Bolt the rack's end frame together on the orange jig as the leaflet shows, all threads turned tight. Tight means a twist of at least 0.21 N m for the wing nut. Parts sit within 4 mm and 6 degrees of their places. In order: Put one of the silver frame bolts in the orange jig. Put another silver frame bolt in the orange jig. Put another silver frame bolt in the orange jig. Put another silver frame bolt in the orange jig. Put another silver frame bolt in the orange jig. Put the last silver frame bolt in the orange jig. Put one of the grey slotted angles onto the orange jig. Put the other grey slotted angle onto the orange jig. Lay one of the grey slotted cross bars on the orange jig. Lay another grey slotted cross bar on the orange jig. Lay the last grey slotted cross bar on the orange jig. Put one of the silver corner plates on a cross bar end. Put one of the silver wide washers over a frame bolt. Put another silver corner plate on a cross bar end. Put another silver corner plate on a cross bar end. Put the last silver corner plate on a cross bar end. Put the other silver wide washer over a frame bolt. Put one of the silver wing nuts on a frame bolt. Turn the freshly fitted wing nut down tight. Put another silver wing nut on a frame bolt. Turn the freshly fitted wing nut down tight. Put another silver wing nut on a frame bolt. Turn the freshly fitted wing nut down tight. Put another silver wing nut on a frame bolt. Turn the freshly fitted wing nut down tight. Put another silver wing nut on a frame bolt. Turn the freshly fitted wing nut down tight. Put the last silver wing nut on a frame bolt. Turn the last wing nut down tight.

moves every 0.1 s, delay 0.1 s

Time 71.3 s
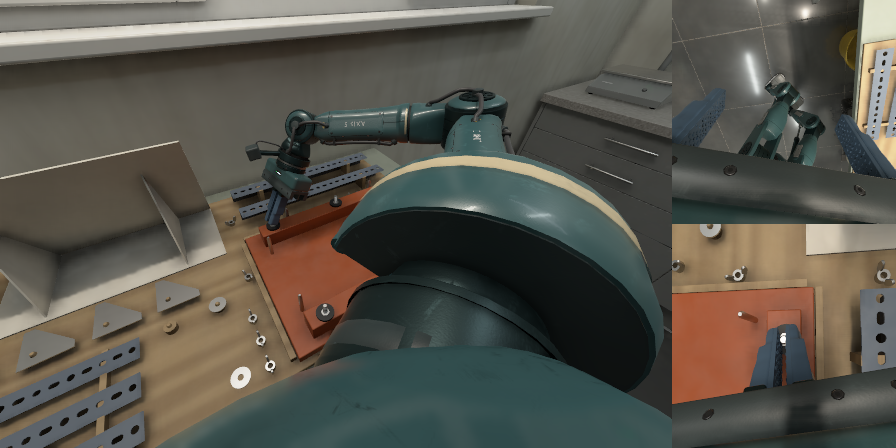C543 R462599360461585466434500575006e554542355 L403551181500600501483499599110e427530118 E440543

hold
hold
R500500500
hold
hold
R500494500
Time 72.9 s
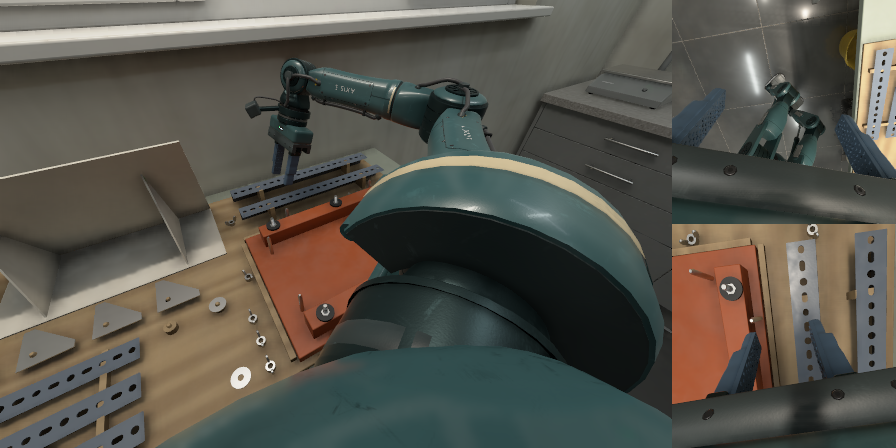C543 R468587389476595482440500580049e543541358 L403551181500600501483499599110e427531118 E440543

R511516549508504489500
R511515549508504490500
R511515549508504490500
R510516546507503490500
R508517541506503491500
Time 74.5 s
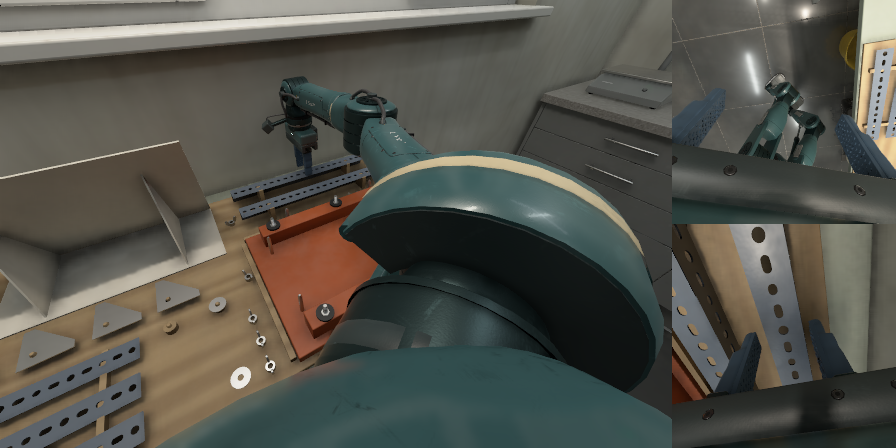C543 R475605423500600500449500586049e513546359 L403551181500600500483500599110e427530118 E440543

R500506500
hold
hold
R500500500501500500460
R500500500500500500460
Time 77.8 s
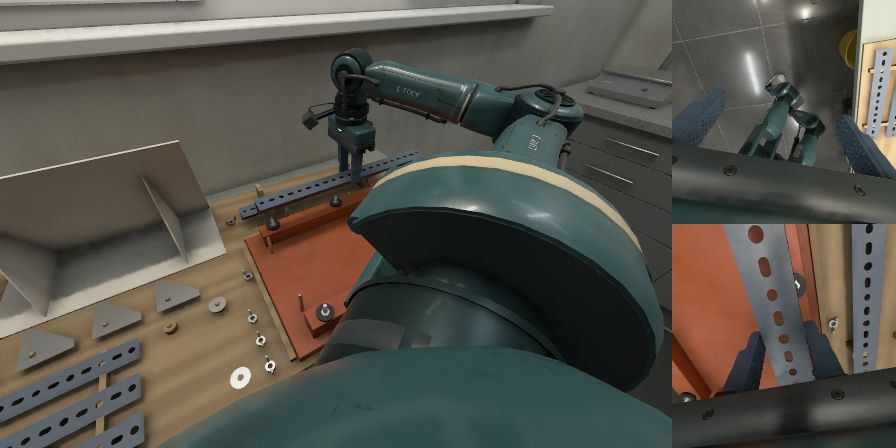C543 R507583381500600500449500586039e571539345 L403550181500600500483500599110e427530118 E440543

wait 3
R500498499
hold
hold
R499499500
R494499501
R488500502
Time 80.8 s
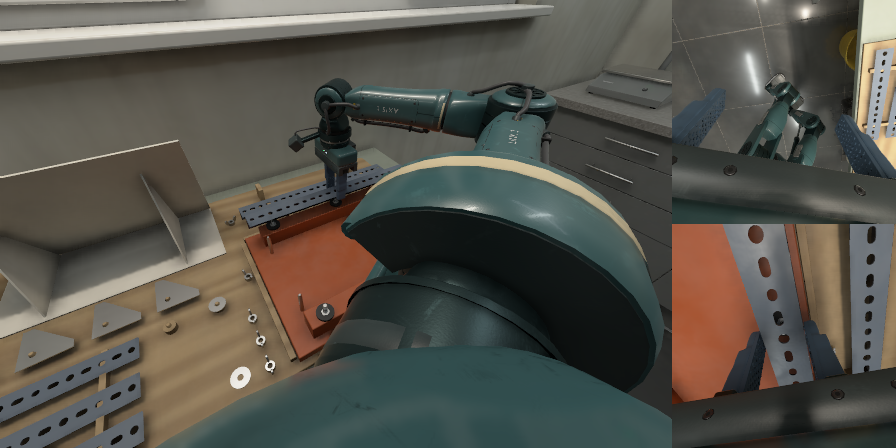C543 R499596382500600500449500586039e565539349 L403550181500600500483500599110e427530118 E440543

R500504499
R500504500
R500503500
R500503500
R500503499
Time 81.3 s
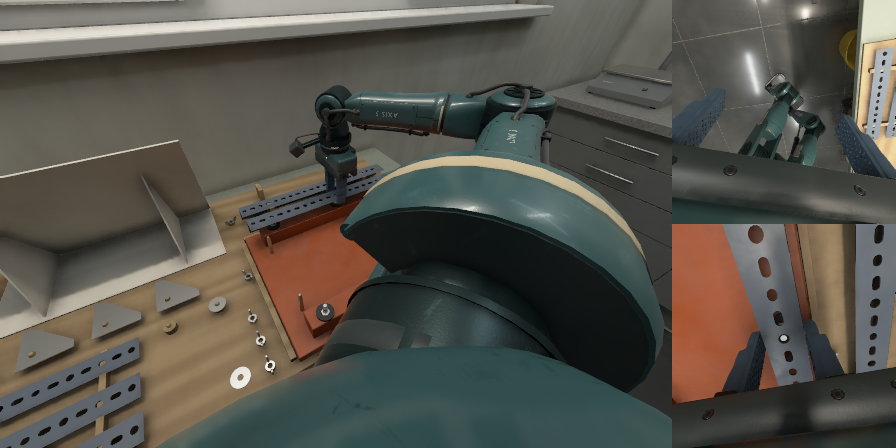C543 R499599382500600500449500586039e565539349 L403550181500600500483500599110e427530118 E440543

R500504500
R500504500
R500504500
R500503499
R501503500
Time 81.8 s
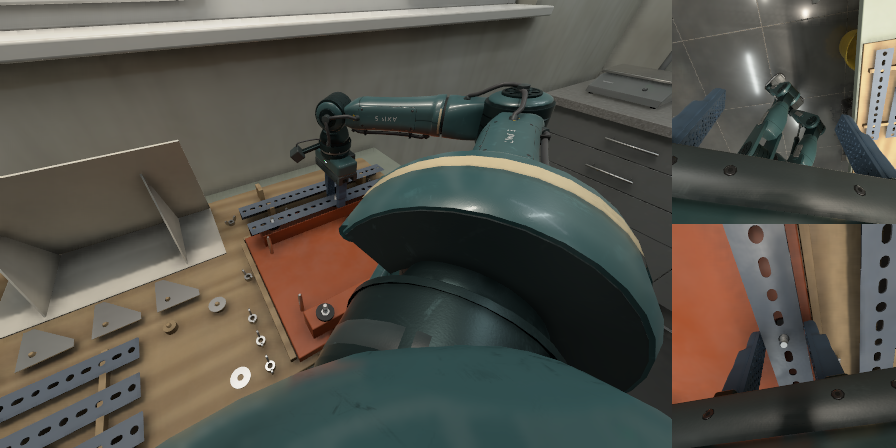C543 R499602382500600500449500586039e565539349 L403550181500600500483500599110e427530118 E440543

R500503500
R500502500
hold
hold
R500501500500500501510
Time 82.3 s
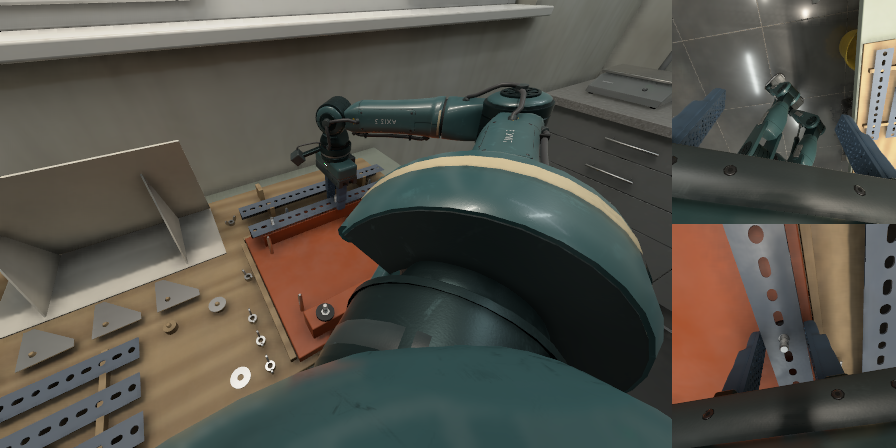C543 R499603382500600500449500586039e565539349 L403550181500600500483500599110e427530118 E440543

R500501500500500501507
R501500499500500500500
hold
R500500500
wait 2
R500495500
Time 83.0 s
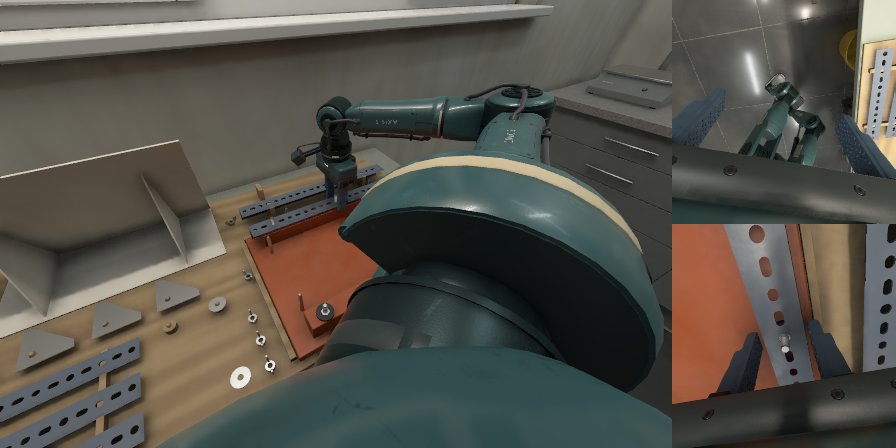C543 R499603382500600500449500586046e565539349 L403550181500600500483500599110e427530118 E440543

R500488500
R500479500
R500473500
R500477500
R500485500
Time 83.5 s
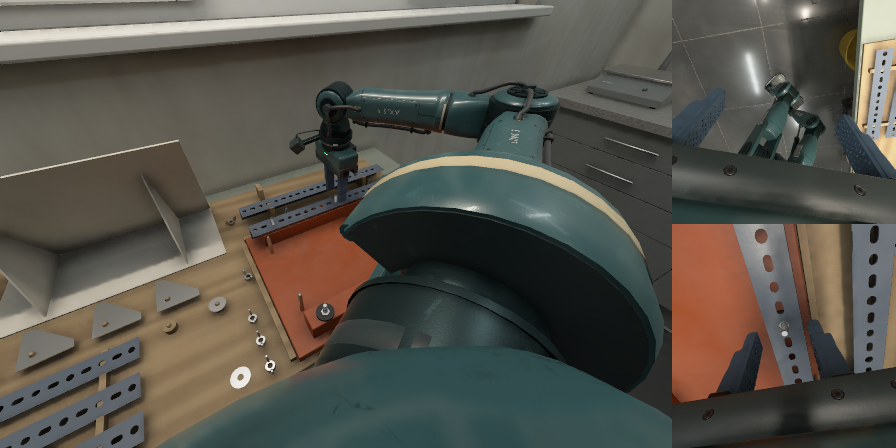C543 R499593382500600500449500586046e566538348 L403550181500600501483500599110e427530118 E440543

R499493500
R499498500
hold
hold
B497502500
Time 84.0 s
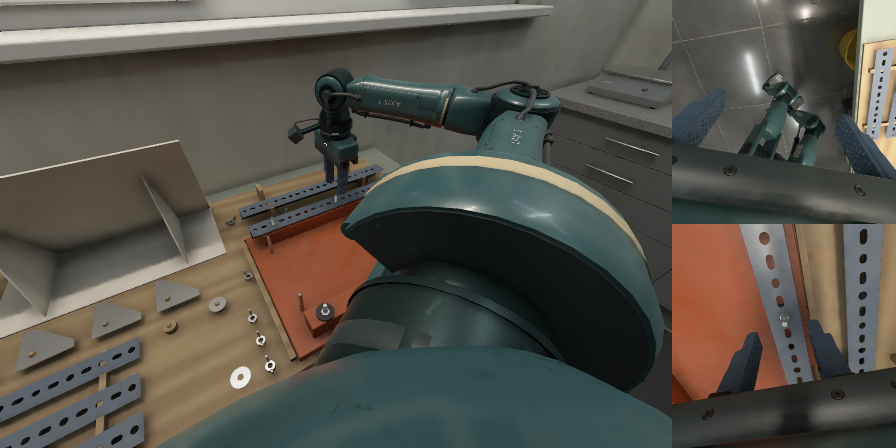C543 R499591382500600500449500586046e566538348 L403550181500600500483500599110e427530118 E440543

B489509500
B480517500
B475522500
B475523500
B480518500
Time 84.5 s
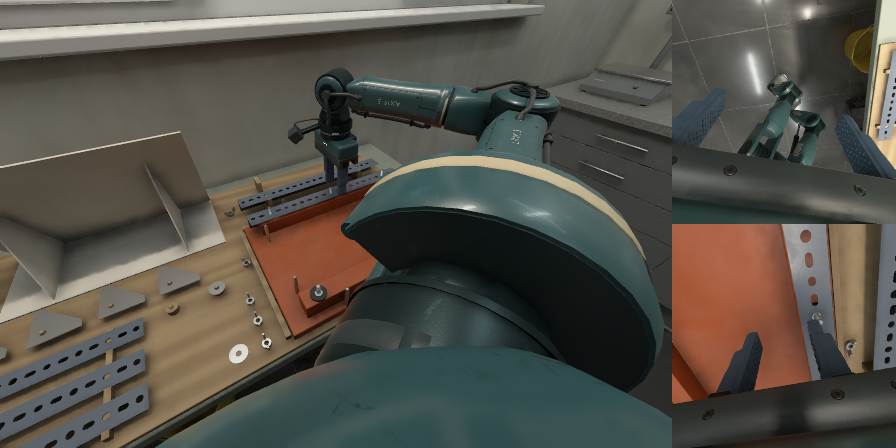C543 R499591382500600500449500586046e566538349 L403550181500600501483499599110e427530118 E440543

B490509500
hold
hold
hold
hold
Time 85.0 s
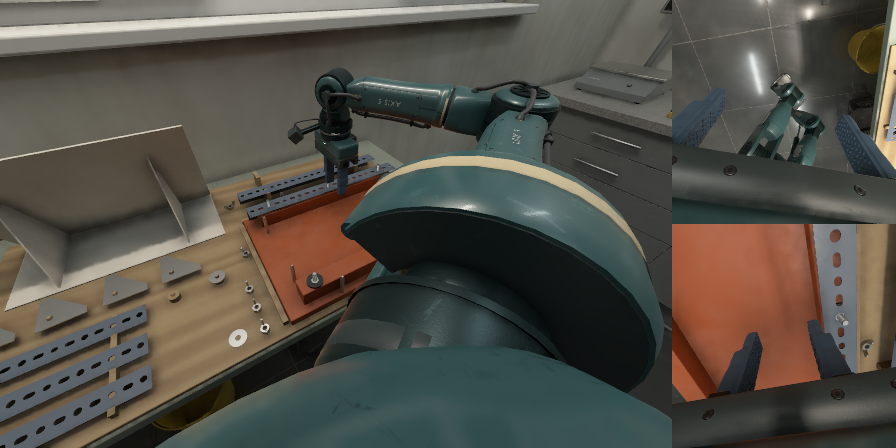C543 R499591382500600500449500586046e566538348 L403550181500600500483500599110e427530118 E440543

hold
hold
hold
E514500
E539500
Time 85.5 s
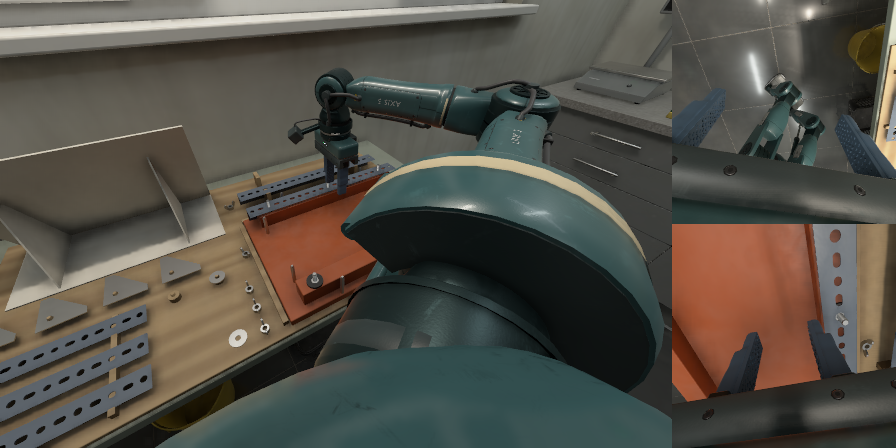C543 R501591382500600500450500587046e567538348 L402550182500600501484500599110e426530119 E441543

E566500
E577500
E567500
hold
hold
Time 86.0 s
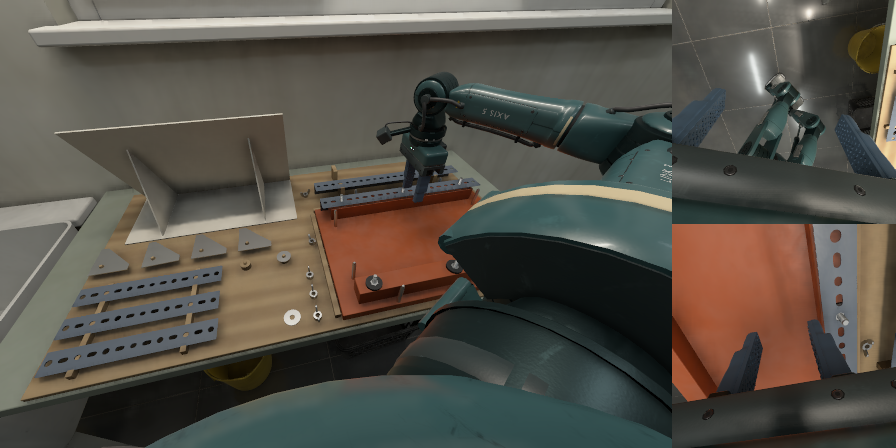C543 R551591374500600500481500598046e602538320 L392550217500600500518500598110e393530150 E460543

hold
hold
hold
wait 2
R500500506500500500503
R499501513
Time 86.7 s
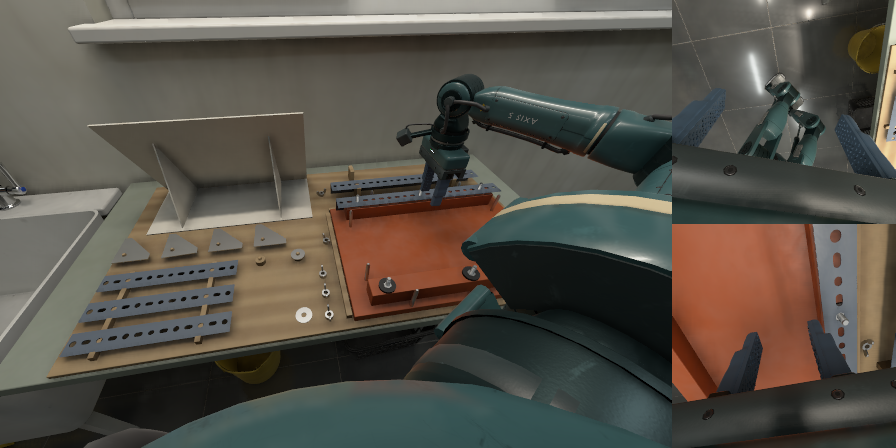C543 R554591374500600500483500599048e604538318 L392550219500600500520499598110e392530152 E461543

R498502525
R497503535
R496503543
R496504546
R496506547
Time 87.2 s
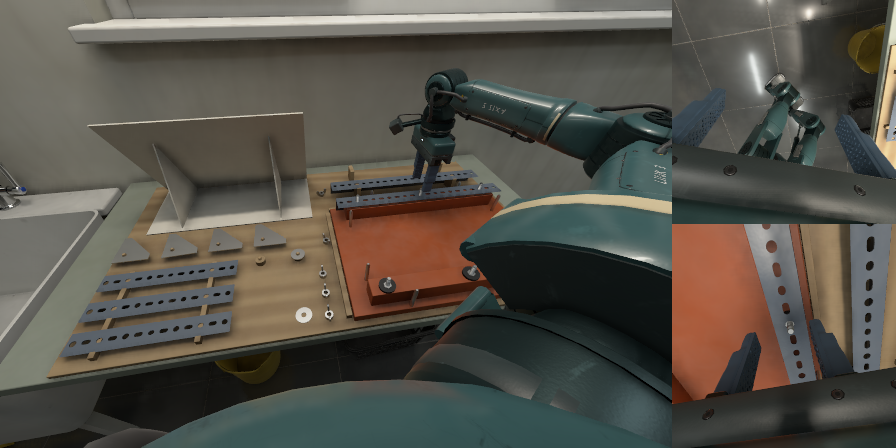C543 R552592393499600500483500599049e592540330 L392550219500600500520499598110e392530152 E461543

R496508547
R497512543501499499500
R497515536
R499515522
R500512510
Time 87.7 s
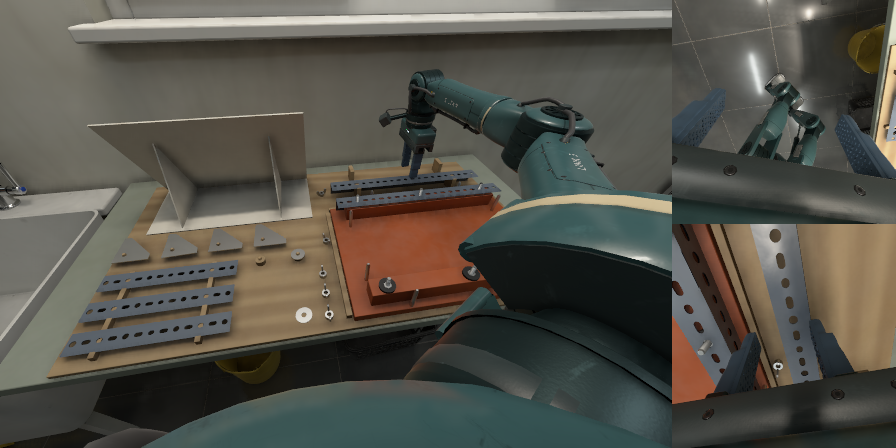C543 R550598413500600500482500598049e572543342 L392550219500600500520500598110e392530152 E461543

R501507504
hold
hold
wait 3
R499500500
R499500501
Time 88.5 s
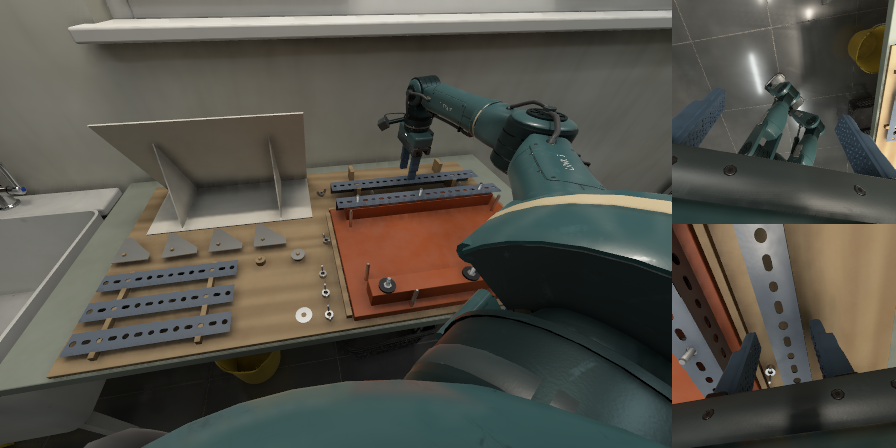C543 R550600414500600500482500598049e571544342 L392550219500600500520500598110e392530152 E461543

hold
hold
hold
R500505499
R500510499499501500500
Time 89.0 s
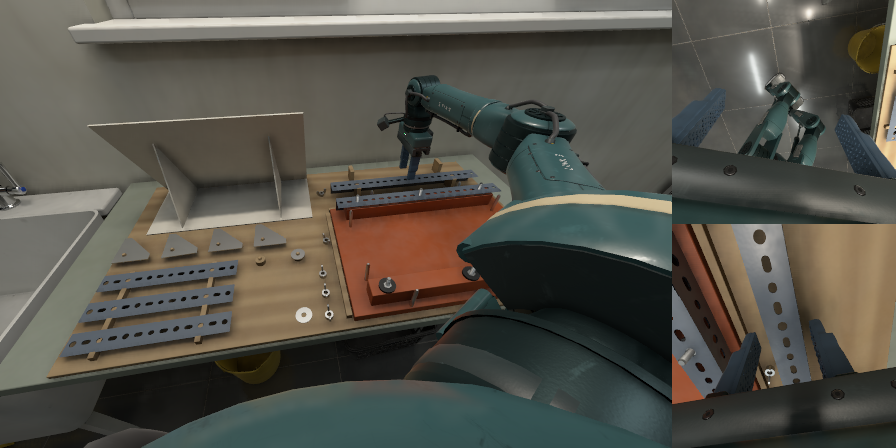C543 R550601415500600501482499598049e571544343 L392550219500600500520500598110e392530152 E461543

R501513499
R500513500
R500510500
R500506500
hold
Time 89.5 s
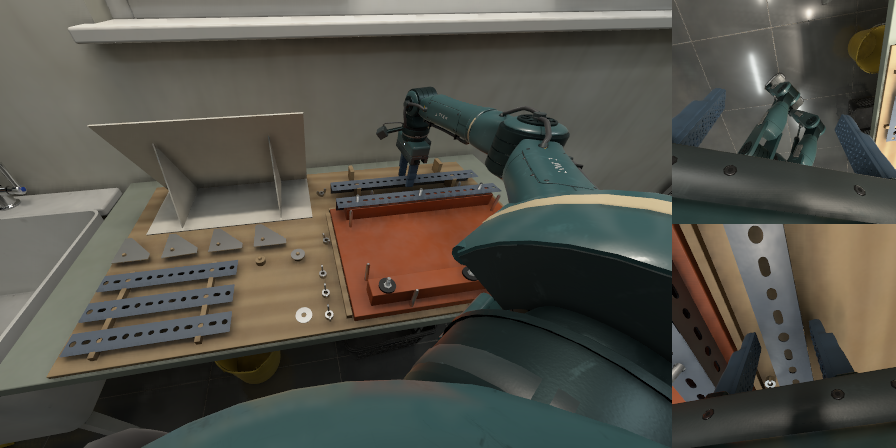C543 R550607414500600500483501599049e570546343 L392550219500600500520500598110e392530152 E461543

hold
R500500500500500500460
R500500500500500500460
R500500500500500500460
R500500500500500500490
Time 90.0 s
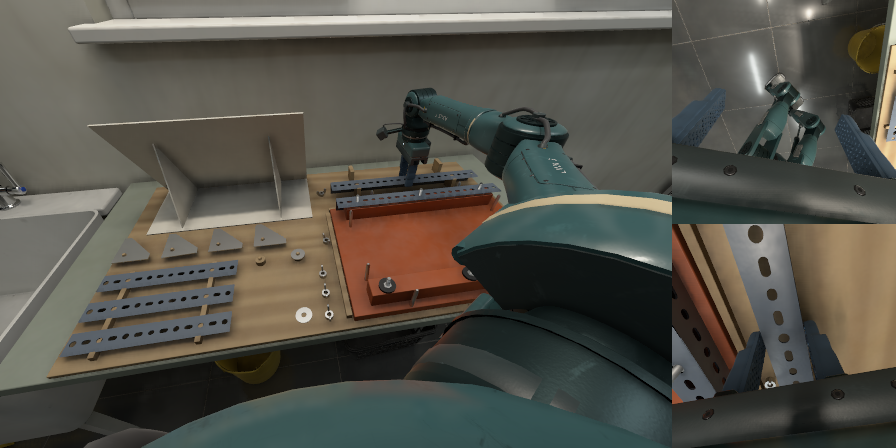C543 R550607414500600499483501599039e570546343 L392550219500600500520500598110e392530152 E461543

R500500500500500500490
R500500500500500500490
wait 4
R500493502
R499484504
R499474503
R499467500501501500500
R500463496501504500500
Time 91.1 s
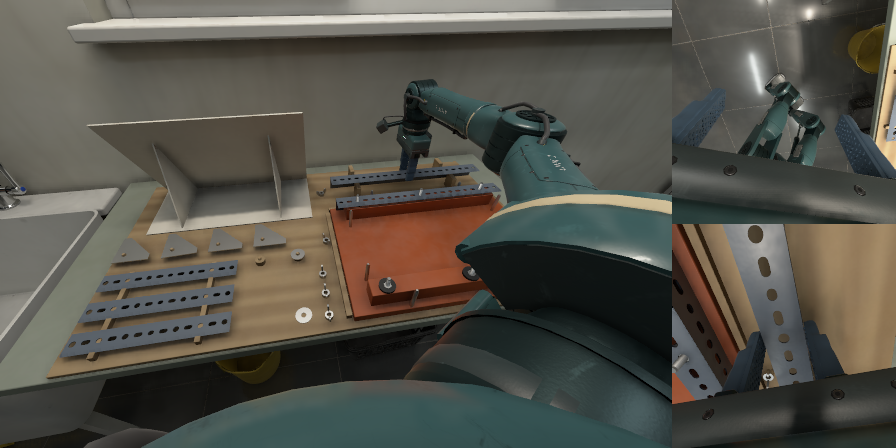C543 R550599415500600499483501599039e570543343 L392550219500600500520500598110e392530152 E461543

R501464492500509500500
R502472483500519501500
R504480474501528501500
R506487469501532500500
R505491469500532500500
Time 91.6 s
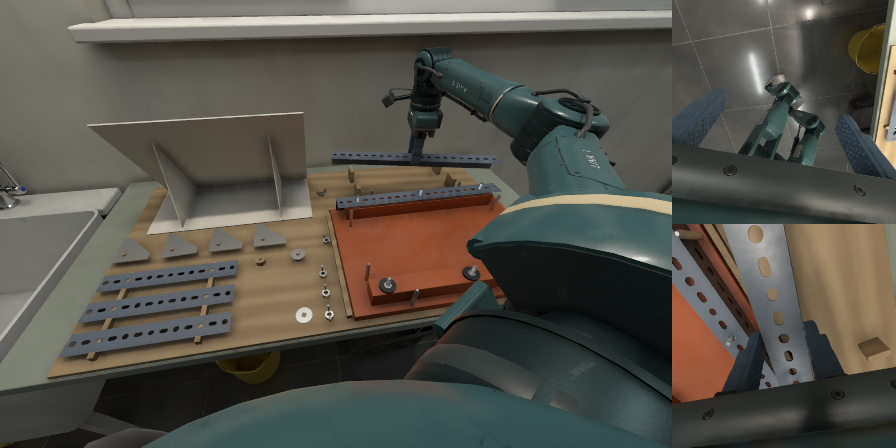C543 R551585406500600500518499598039e582540337 L392550219500600500520500598110e392530152 E461543

R504493470500532501500
R504495470500532501500
R504496469500532500500
R504496469500532500500
R505497469500532500500
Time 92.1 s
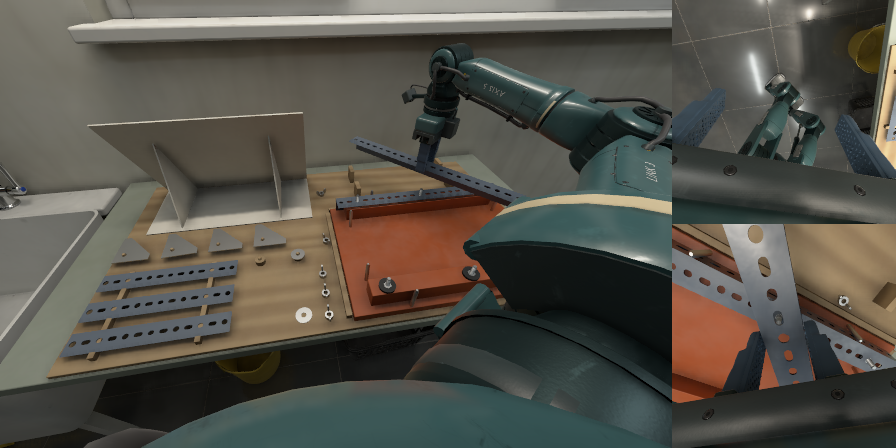C543 R554582390500600501573499569039e596539327 L392550219500600500520500598110e392530152 E461543

R505498469499532500500
R505498470499532500500
R504497470500532501500e517500480
R504497469500532500500e517501479
R504497469500532500500e515501479
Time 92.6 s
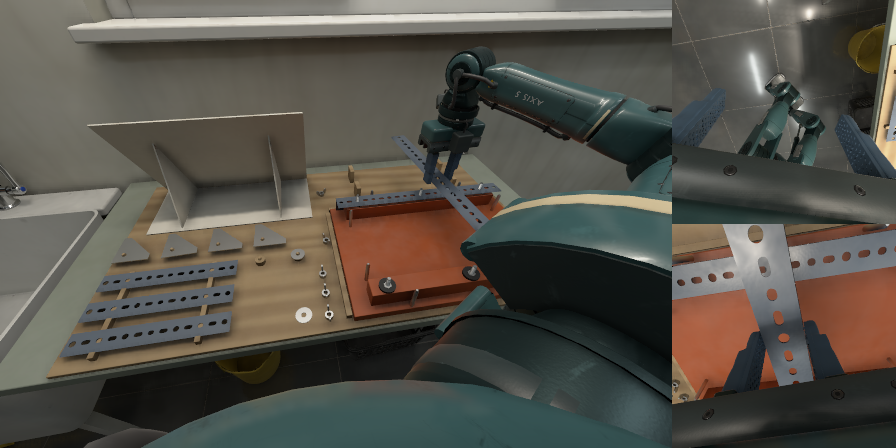C543 R557581373500600500599500513039e606538315 L392550219500600500520500598110e392530152 E461543

R504497470500532500500e513500480
R505497470499532500500e512500479
R505497470499531500500e512501478
R505497469500532500500e511501477
R505498469500532500500e511501476
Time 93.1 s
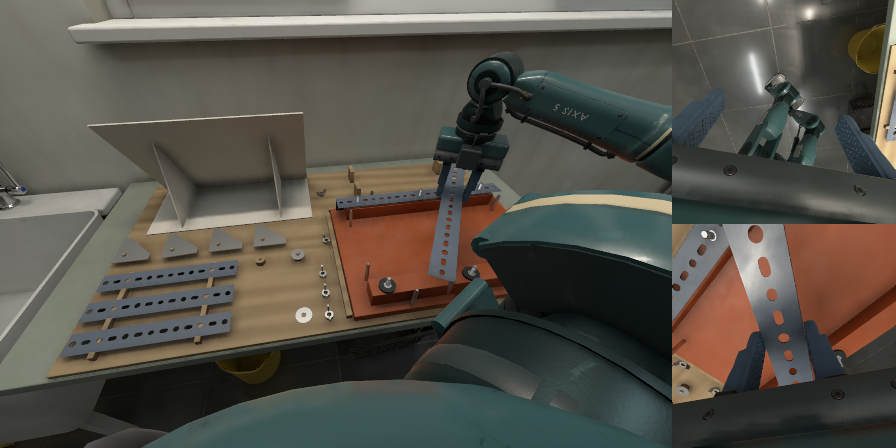C543 R560581357500600500588500452039e613538303 L392550219500600500520500598110e392530152 E461543

R505498470500532500500e509501476
R504499470500532500500
R504499470499531500500
R504500471499530501500
R504502474500528500500e507502475
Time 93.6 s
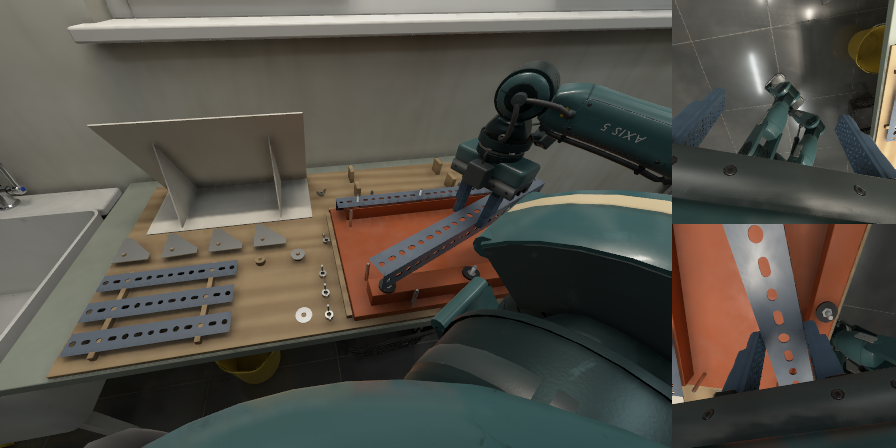C543 R563581340500600500544500410039e618538289 L392550219500600500520500598110e392530152 E461543

R504504481500520500500
R502504489499512500500
R501503495
R500500498500501500500
hold
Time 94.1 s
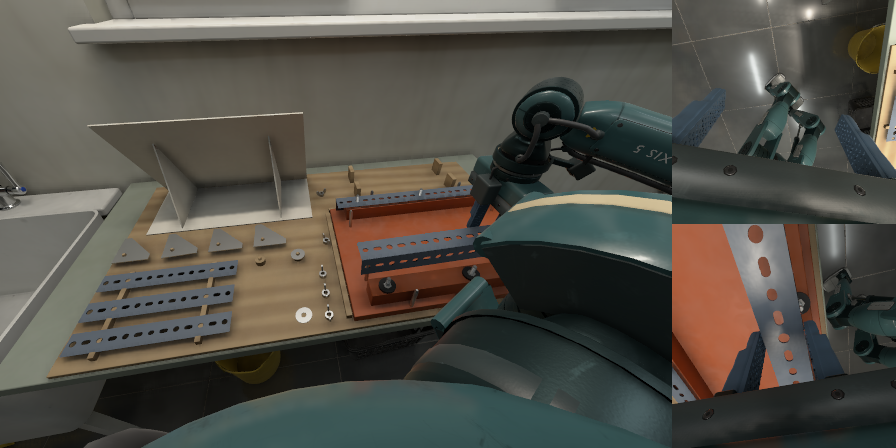C543 R564583333500600500517500402039e619539283 L392550219500600500520500598110e392530152 E461543

hold
R501499496
R502501491
R502507487499500501500
R502513487
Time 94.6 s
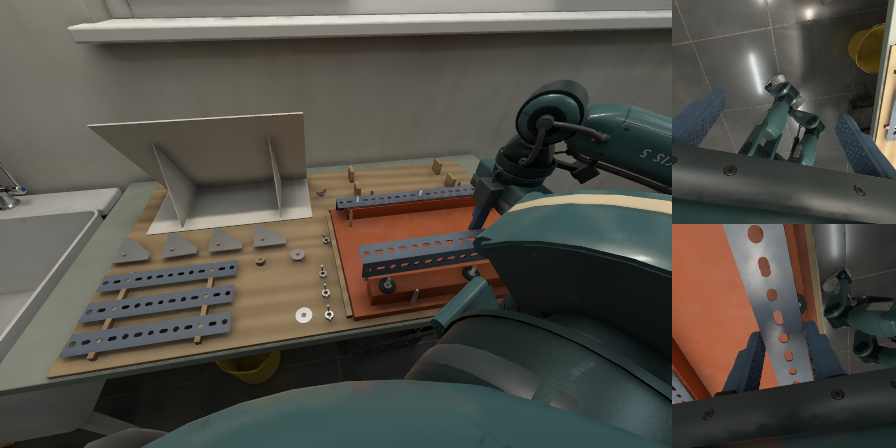C543 R565584330499600500517500401039e619539279 L392550219500600500520500598110e392530152 E461543

R502513493
R501510498
R500505500
hold
hold
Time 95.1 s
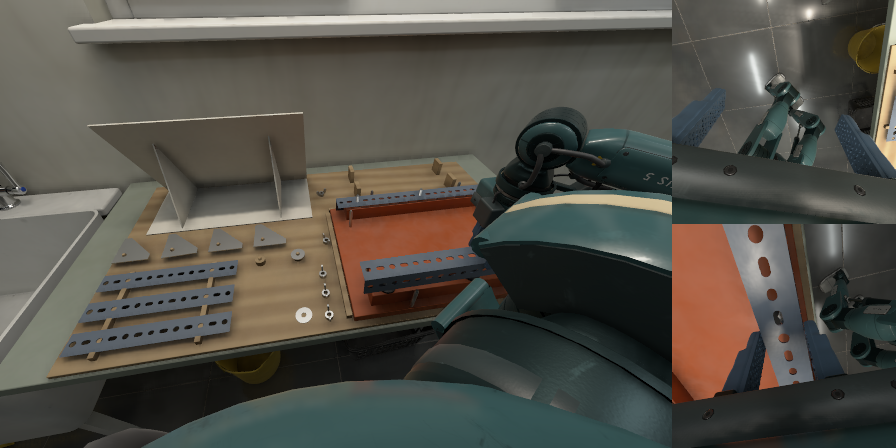C543 R565590327499600499517500402039e619538276 L392550219500600500520500598110e392530152 E461543

hold
R499500499500501500500e501504500
R499502499
R500503500
R500503500
R500504500
